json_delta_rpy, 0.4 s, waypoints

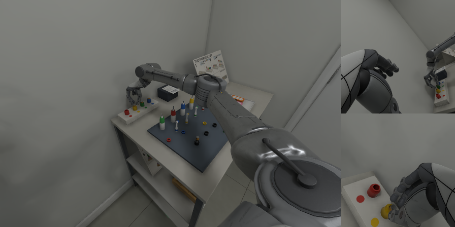R 846 -239 96, 3 6 -100, 72 69 6, 15, tips 16 34 134, 26 65 136, 7 65 135, -12 46 61. L 562 227 369, 42 -51 -75, -44 61 -66, 104, tips 9 10 133, 25 -112 135, 6 -113 135, -11 -113 131. Base. Head -32 37. Camera 131 -45 547, 67 -42 -61, -53 -85 0

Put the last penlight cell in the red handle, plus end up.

{"right": {"position": {"x": -146.1, "y": -59.7, "z": 38.2}, "rotation": {"roll": -0.5, "pitch": 0.1, "yaw": 3.9}, "grip": 0.25, "thumb": {"thumb_x": -0.7, "thumb_y": -5.2, "thumb_z": 0.0}, "index": {"index_x": -1.0, "index_y": 6.5, "index_z": 0.0}, "middle": {"middle_x": 0.0, "middle_y": 6.3, "middle_z": 1.0}, "ring": {"ring_x": 0.8, "ring_y": -3.3, "ring_z": 9.9}}, "left": {"position": {"x": -0.7, "y": -1.5, "z": 0.7}, "rotation": {"roll": 0.1, "pitch": 0.0, "yaw": 0.0}, "thumb": {"thumb_x": 0.0, "thumb_y": -0.1, "thumb_z": 0.0}, "index": {"index_x": 0.0, "index_y": -0.1, "index_z": 0.0}, "middle": {"middle_x": 0.0, "middle_y": 0.1, "middle_z": 0.0}}, "head": {"pan": 0.1, "tilt": 0.0}}
